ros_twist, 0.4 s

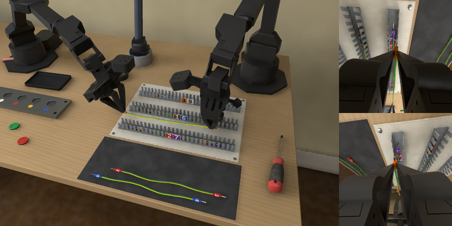R 401 61 81, 11 45 -89, -99 16 -4, 5. L 432 312 83, -1 -6 -100, 99 -12 0, 5. Camera 941 306 566, -74 -15 -66, -18 98 -2

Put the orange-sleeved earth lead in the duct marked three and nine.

right_twist: {linear: {x: -0.208, y: 0.052, z: 0.004}, angular: {x: -0.16, y: 0.06, z: 0.05}}
right_gripper: {position: 0.001}
left_twist: {linear: {x: -0.219, y: 0.053, z: 0.002}, angular: {x: 0.01, y: -0.01, z: 0.02}}
left_gripper: {position: 0.001}
